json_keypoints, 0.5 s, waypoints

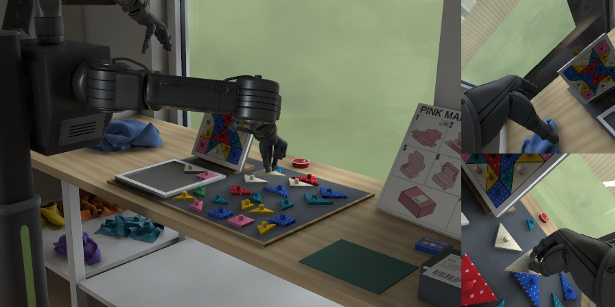R 567 -227 74, 1 -1 -100, 96 27 0, 5, tips 13 29 105, 20 46 105, 6 48 107, -8 35 49, -18 34 44. L 529 209 364, 0 0 -100, -100 0 0, 81, tips 13 10 103, 18 -89 104, 3 -90 105, -11 -90 102, -24 -88 86. Base. Camera -681 -1322 624, 68 68 -29, 71 -71 0
{"right": {"points": [566.4, -225.6, 194.3, 555.0, -230.5, 74.3, 579.6, -223.5, 74.4], "thumb": [13.0, 28.8, 105.0], "index": [20.4, 46.2, 105.3], "middle": [5.6, 47.6, 106.6], "ring": [-8.2, 35.2, 48.5], "little": [-18.2, 34.0, 43.8]}, "left": {"points": [529.1, 208.7, 484.4, 478.5, 208.7, 364.5, 579.1, 208.7, 364.2], "thumb": [12.6, 10.3, 103.3], "index": [17.7, -89.0, 104.3], "middle": [3.3, -89.5, 105.2], "ring": [-10.5, -90.1, 102.1], "little": [-23.7, -87.9, 85.7]}, "base": [0.0, 0.0, 0.000]}

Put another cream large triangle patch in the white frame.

{"right": {"points": [445.8, -84.7, 193.6, 439.0, -92.2, 73.7, 451.9, -77.0, 73.6], "thumb": [12.4, 36.9, 102.6], "index": [19.4, 43.7, 104.3], "middle": [4.6, 41.7, 103.6], "ring": [-8.3, 35.2, 48.8], "little": [-18.0, 34.2, 44.4]}, "left": {"points": [529.0, 209.0, 484.2, 478.6, 208.9, 364.3, 579.2, 209.0, 364.2]}, "base": [-0.2, 0.1, 0.000]}
